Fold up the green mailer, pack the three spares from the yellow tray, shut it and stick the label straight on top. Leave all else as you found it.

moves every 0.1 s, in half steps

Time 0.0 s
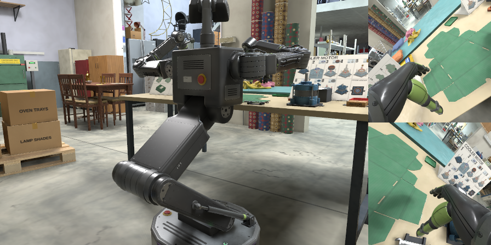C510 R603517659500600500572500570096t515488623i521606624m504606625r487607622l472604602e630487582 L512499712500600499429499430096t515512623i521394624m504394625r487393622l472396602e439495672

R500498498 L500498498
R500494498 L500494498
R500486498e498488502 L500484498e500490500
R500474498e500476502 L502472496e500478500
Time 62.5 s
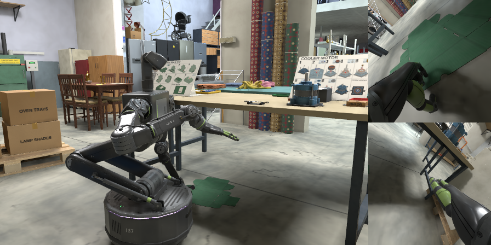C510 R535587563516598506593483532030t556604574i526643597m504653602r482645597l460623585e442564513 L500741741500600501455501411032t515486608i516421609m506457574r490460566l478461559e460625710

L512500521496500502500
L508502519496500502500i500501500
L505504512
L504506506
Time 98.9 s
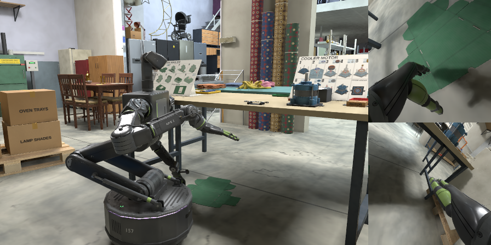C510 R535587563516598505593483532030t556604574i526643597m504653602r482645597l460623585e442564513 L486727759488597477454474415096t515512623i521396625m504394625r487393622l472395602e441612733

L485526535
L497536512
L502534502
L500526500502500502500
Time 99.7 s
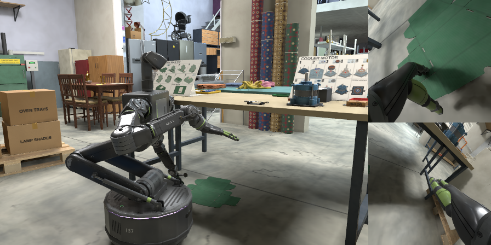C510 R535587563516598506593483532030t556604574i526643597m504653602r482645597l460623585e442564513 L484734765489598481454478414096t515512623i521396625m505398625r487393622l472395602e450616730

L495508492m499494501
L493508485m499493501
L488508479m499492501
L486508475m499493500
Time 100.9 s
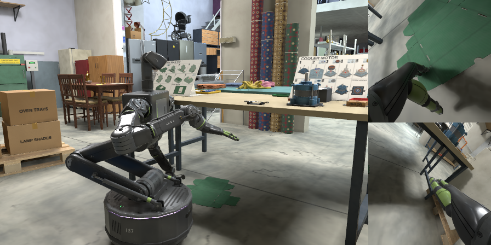C510 R535587563516598506593483532030t556604574i526643597m504653602r482645597l460623585e443564514 L479734754491598481457478412096t515512623i521396625m504388624r487393622l472395602e442618720

L483506467494494502500m500512503
L486506477m500512502
L493506487496496502500m500511502
hold
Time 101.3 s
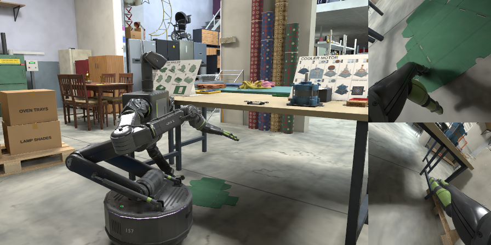C510 R535587563516598506593483532030t556604574i526643597m504653602r482645597l460623585e443564514 L478734750491598480459478411096t515512623i521396625m504394625r487393622l472395602e440618716

L496506494
hold
hold
Lm501505501
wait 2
Lm500504501
B497495500
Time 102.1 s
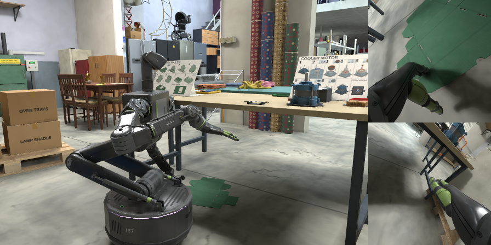C510 R535587563516598506593483532030t556604574i526643597m504653602r482645597l460623585e443564513 L478734750491598480460478411096t515512623i521396625m504395625r487393622l472395602e440618716

B490486500
Lm500505501 B482475500
B475466500
Lm500505502 B470459500
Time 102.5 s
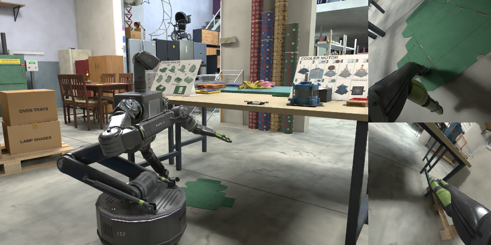C510 R525587555516599505593483532030t556604574i526643597m504653602r482645597l460623585e433564506 L469734743491598480460478411096t515512623i521396625m505393625r487393622l472395602e431618709

B466453500
Lm499507502 B464450500
B463449499
B464451499
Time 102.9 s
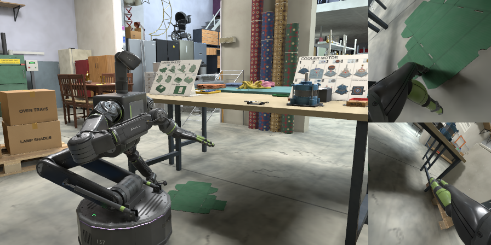C510 R501587536517598506593483532030t556604574i526643597m504653602r482645597l460623585e412564490 L445734724492598480460478411096t515512623i521396625m505392625r487393622l472395602e410618692

Lm499508502 B468456500
Lm499507502 B473462500
B478470500
B485479500
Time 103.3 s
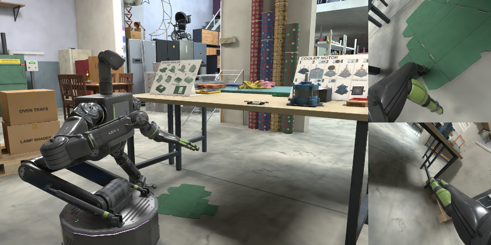C510 R486587525517598506593483532030t556604574i526643597m504653602r482645597l460623585e396564477 L430734712492598480460478411096t515512623i521396625m504395626r487393622l472395602e394618679

Lm499504501 B493490500
Lm499504501
hold
Lm500502501
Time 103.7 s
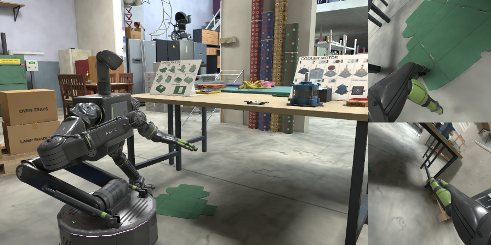C510 R486587524516599506593483532030t556604574i526643597m504653602r482645597l460623585e394564475 L429734711491598480460478411096t515512623i521396625m503397626r487393622l472395602e391618677

Lm500501500
Lm501500500
Lm500499500
hold
Lm500499501
hold
L500500500500500500500m500498501
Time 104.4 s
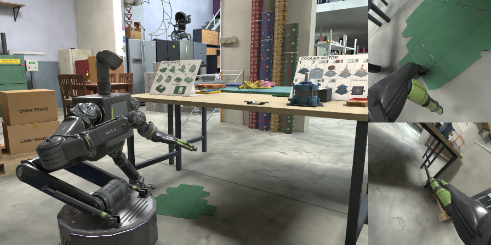C510 R485587524516598506593483532030t556604574i526643597m504653602r482645597l460623585e393564475 L429734711491598480460478411096t515512623i521396625m504396625r487393622l472395602e391618677

L500494502
L502488506m500497500
L502478506506496498500
L502472506516490495500
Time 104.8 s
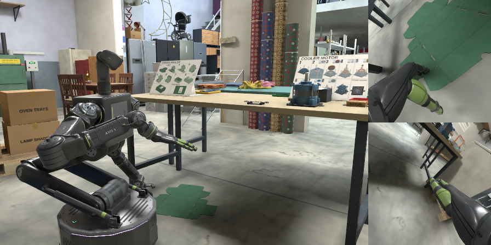C510 R485587524516598505593483532030t556604574i526643597m504653602r482645597l460623585e393564475 L429732712493598482461481410096t515512623i521396625m504393626r487393622l472395602e388617676

L500470504519488492500m500500499e483506435
L500470504521486490500e489504437
L498478504516490495500
L500490502508496497500
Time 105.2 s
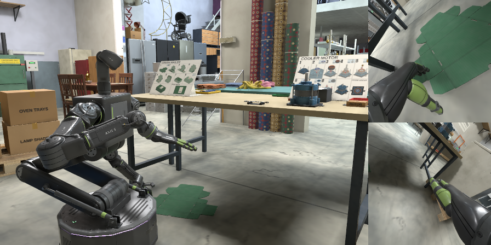C510 R485587524516598505593483532030t556604574i526643597m504653602r482645597l460623585e393564475 L429726713498600495468495405096t515512623i521396625m504394625r487393622l472395602e386618664

hold
hold
hold
B506502500
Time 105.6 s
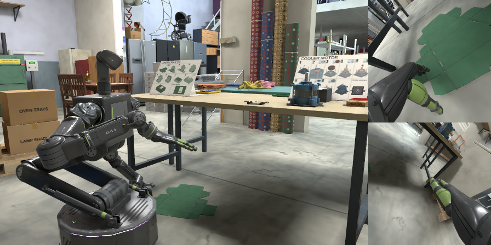C510 R485587524516598506593483532030t556604574i526643597m504653602r482645597l460623585e393564475 L429726714499600497468497405096t515512623i521396625m504394625r487393622l472395602e386618662

B519506500
B533510500
B540512500
B537511500
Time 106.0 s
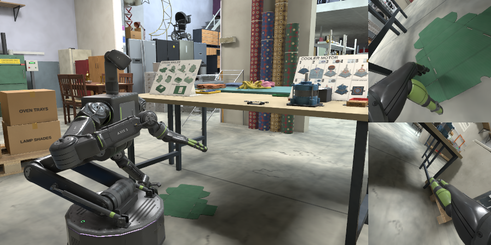C510 R498588524516599506593483532030t556604574i526643597m504653602r482645597l460623585e406564475 L442726714499600497468497405096t515512623i521396625m504394625r487393622l472395602e399618663

B525507500
hold
hold
hold
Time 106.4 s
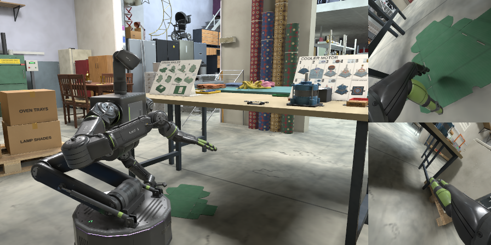C510 R505587524516599505593483532030t556604574i526643597m504653602r482645597l460623585e412564475 L449726714499600497468497405096t515512623i521396625m504394625r487393622l472395602e405618663

hold
hold
hold
hold
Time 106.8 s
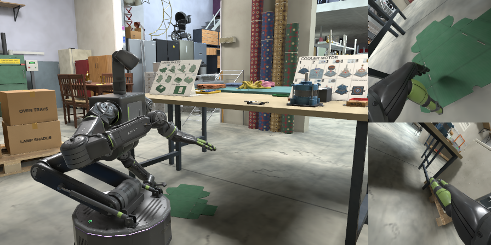C510 R504587524516598505593483532030t556604574i526643597m504653602r482645597l460623585e412564475 L449726714499600497468497405096t515512623i521396625m504394625r487393622l472395602e405618663

L527516488502500500500e528512494
L552532476506500500500e553524490
L560538471508500497500e564524497
L550536474e559518507
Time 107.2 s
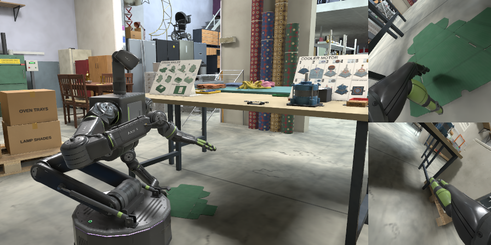C510 R504587524516598506593483532030t556604574i526643597m504653602r482645597l460623585e412564475 L457732710500600500468500405096t515512623i521396625m504394625r487393622l472395602e414622662

L531532486504500500500e549514512
L512528497502500500500e539510513
L500522500
L500518500
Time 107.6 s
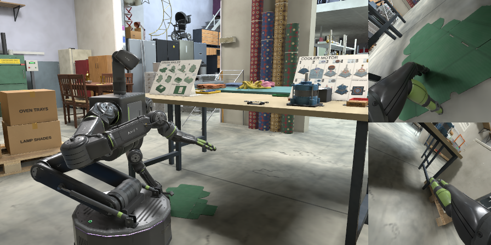C510 R504587524516598506593483532030t556604574i526643597m504653602r482645597l460623585e412564475 L461738708501600502468502405096t515512623i521396625m504393625r487393622l472395602e423624664

hold
L498508498
Lm500499501
hold
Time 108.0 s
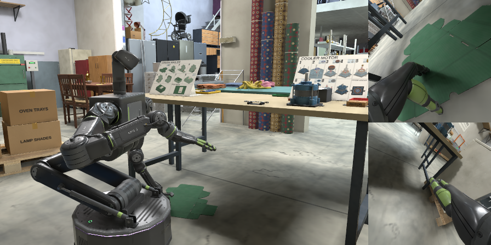C510 R504587524516598506593483532030t556604574i526643597m504653602r482645597l460623585e412564475 L461738708501600504468504405096t515512623i521396625m504395624r487393622l472395602e425624665

Lm500498502
hold
hold
hold
Lt501494502
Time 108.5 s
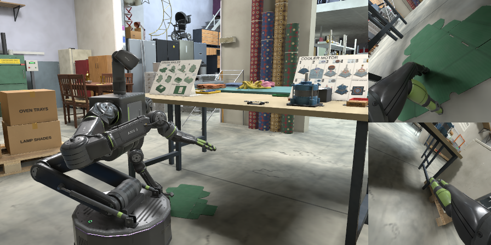C510 R504587524516598506593483532030t556604574i526643597m504653602r482645597l460623585e412564475 L461738708501600504468504405096t515512623i521396625m504395626r487393622l472395602e424624665

Lm500498500
Lt502495501
Lt502500500
Lm500500501
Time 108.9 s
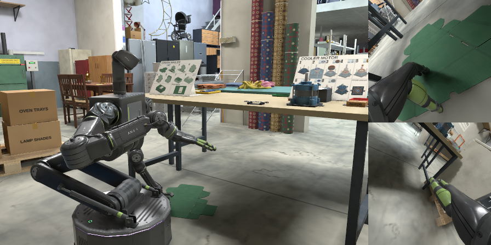C510 R504587524516598506593483532030t556604574i526643597m504653602r482645597l460623585e412564475 L461738708501600504468504405096t516511623i521396625m504394625r487393622l472395602e424624665

hold
Lt501498500m500499501
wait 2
Lt500499500
hold
Lt501497501
Lt501496501
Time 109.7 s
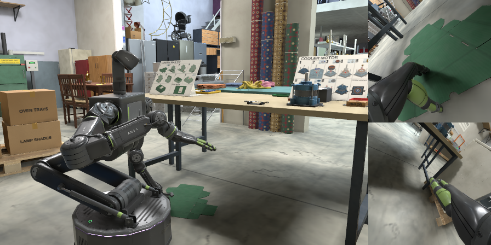C510 R504587524516598506593483532030t556604574i526643597m504653602r482645597l460623585e412564475 L461738708501600504468504405096t517510623i521396625m504395625r487393622l472395602e424624665

L500506500492500503500t501495501
L500504500490500503500t500496500
L500504500490500503500
L498504500490500503500t502496500
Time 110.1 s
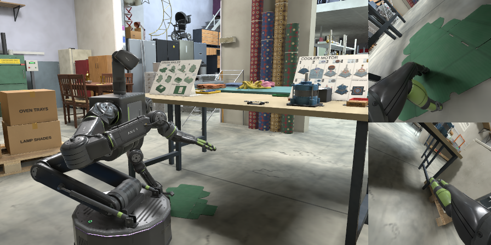C510 R504587524516598506593483532030t556604574i526643597m504653602r482645597l460623585e412564475 L461738708500600501468501405095t517505624i521396625m504394625r487393622l472395602e424624664

L498502502486500503500t502496500
L498500502484500505500
L498500502484502505500
L500500502482502505500m500499500e492496523
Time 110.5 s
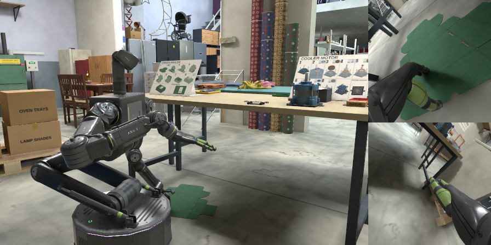C510 R504587524516598506593483532030t556604574i526643597m504653602r482645597l460623585e412564475 L461736708497600494468493405091t519502624i521396625m504395625r487393622l472395602e421624666

L500498504482500505500
L500498500480500506500m500499500
L500498500480502506500
L500498498480502506500
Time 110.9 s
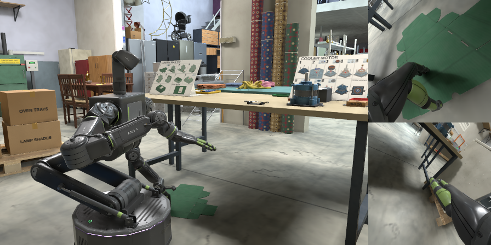C510 R504587524516598506593483532030t556604574i526643597m504653602r482645597l460623585e412564475 L462735709494598483469482407091t519502624i521396625m504395625r487393622l472395602e419622672

hold
L498504496492500503500
hold
hold
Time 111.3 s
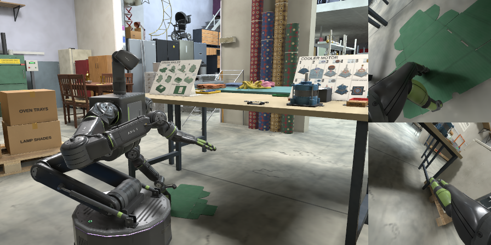C510 R504587524516598506593483532030t556604574i526643597m504653602r482645597l460623585e412564475 L462734709492597479469478408092t519502624i521396625m504394625r487393622l472395602e418621676

Lt499498500
Lt499496501
hold
Lt500496501
Lt500495500
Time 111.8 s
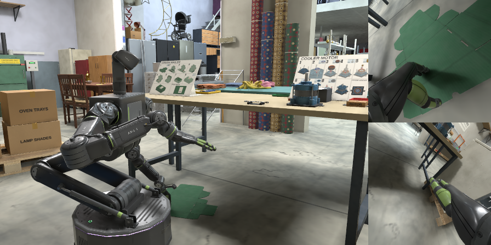C510 R504587524516598506593483532030t556604574i526643597m504653602r482645597l460623585e412564475 L462734709492597479469478408087t518497625i521396625m504394625r487393622l472395602e418621676

hold
Lt500498500
hold
hold
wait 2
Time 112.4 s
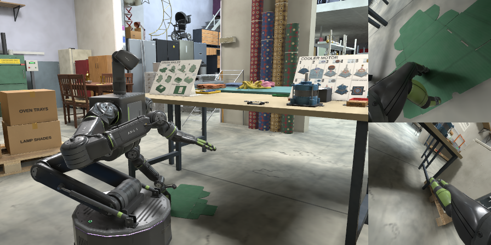C510 R504587524516598506593483532030t556604574i526643597m504653602r482645597l460623585e412564475 L462734709492597479469478408084t518494625i521396625m504394625r487393622l472395602e418621676

L497490490504500498500t500501500
L497472488514500495500
L497462492519500492500
L498464496519500492500e469494458
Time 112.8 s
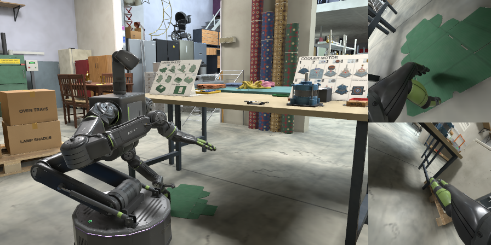C510 R504587524516598505593483532030t556604574i526643597m504653602r482645597l460623585e412564475 L461729708496599490468489406084t518494625i521396625m504394625r487393622l472395602e413621668

L498478498512500495500
hold
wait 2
Lm500501500
Lt499504500i498499499m500518499r500508501l500502501
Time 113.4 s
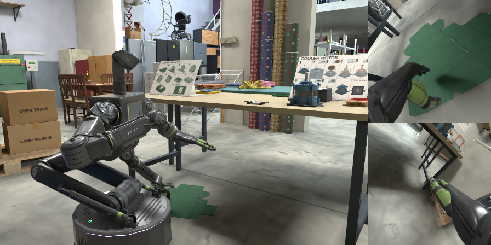C510 R504587524516598506593483532030t556604574i526643597m504653602r482645597l460623585e412564475 L461727708498600493468493406084t518494625i521396625m504394625r487393622l472395602e410620665

Lt498509500i496499499m500544487r500538496l502519507
Lt498512500i495498499m502555463r502563471l506550499
Lt498513498m502538456r503552450l507562472
Lm502516470r502524453l504540454
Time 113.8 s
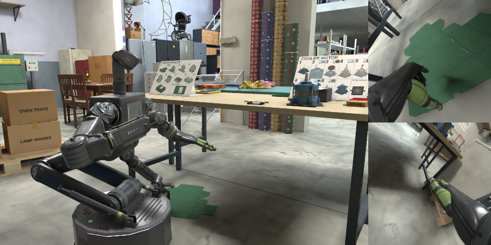C510 R504587524516598506593483532030t556604574i526643597m504653602r482645597l460623585e412564475 L461727708498600493468493406068t516507624i516396624m505452590r489457592l477449599e410620665

Lt499505499
Lm500502493r500500492
Ll501500497
Lt500487502i499511502m500500496r500500498l501500496
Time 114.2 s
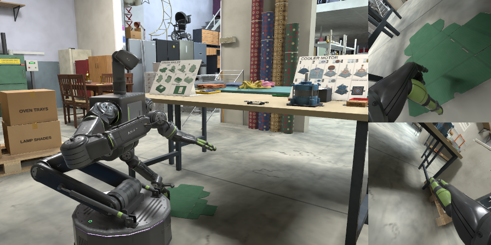C510 R504587524516598505593483532030t556604574i526643597m504653602r482645597l460623585e412564475 L461727708498600493468493406072t515512623i516394624m506457575r490460567l478461563e410620665

Lt500486502
Lt500487501i500513500
Li500511493
Li500511488
